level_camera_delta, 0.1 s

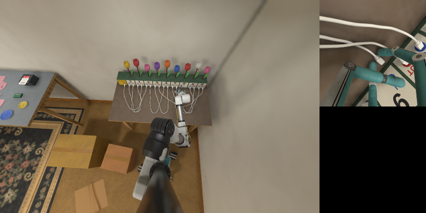R 212 1135 666, -5 76 64, -7 -65 76, 46, tips 0 53 154, 15 9 199, -15 9 199. Base. Head -72 66. Camera 1992, 0 91 40, 100 0 0

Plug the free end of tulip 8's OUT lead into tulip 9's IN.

R500501502t500500500i500499500m500500501 B500500500
